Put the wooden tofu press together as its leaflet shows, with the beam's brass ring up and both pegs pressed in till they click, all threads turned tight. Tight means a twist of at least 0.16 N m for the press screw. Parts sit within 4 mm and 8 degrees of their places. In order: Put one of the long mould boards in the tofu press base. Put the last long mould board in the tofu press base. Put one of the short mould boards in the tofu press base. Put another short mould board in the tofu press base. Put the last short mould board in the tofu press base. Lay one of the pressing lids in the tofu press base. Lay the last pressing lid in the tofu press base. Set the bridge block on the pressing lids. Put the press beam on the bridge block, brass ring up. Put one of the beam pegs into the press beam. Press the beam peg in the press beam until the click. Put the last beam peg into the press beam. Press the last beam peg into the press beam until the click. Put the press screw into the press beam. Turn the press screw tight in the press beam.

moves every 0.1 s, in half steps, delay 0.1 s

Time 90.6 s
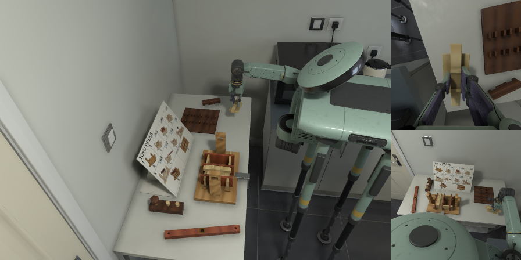C543 R543770590499600501408499540019e631723572

R472448406497534500500e476464495
R476452408497534500500e474480502
R478452404498534501500e469486506
R480452403500534500500e463488508
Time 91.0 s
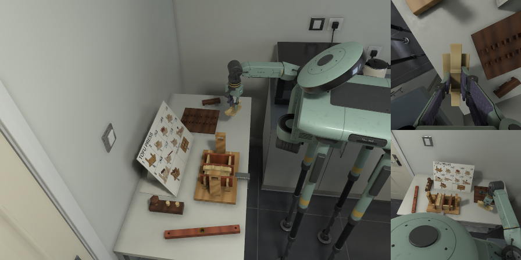C543 R537759570500600501421499562019e626715571

R483456403499534498500e454498515
R483458403497534500500e443502517
R480460400497534500500e438496514
R479464401497532500500e432490509
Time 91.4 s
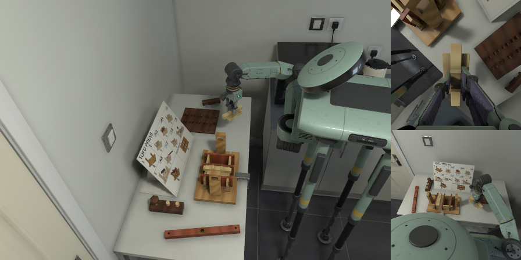C543 R533749549500600501440499580019e617714573

R476468398497532500500e422486506
R473472400498534501500e416482501
R467476400500534500500e419462485
R463482400500534500500e421454474
